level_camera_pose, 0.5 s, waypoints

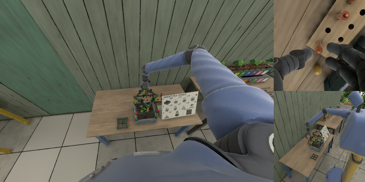R 92 897 751, 0 100 1, 58 0 -82, 25, tips 0 -24 176, 15 23 177, -15 23 177. Base. Camera 1038, 0 76 65, 100 0 0
R523724438500600501558500418025t500500500i500500500m500500500 B500500500

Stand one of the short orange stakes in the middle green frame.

R523729438500600501558501418028t500498501i500502500m500502500
